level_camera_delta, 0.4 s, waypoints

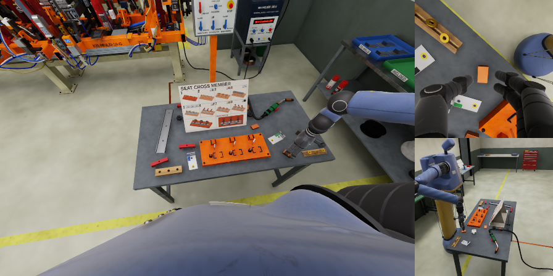R 488 770 395, -1 100 -1, -71 -1 -71, 44, tips 0 -34 177, 15 32 178, -15 33 179. Base. Head -8 58. Camera 839, -1 85 53, 100 1 0

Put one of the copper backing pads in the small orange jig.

R500512500501500500499t500500500i500500500m500500500 B500500500
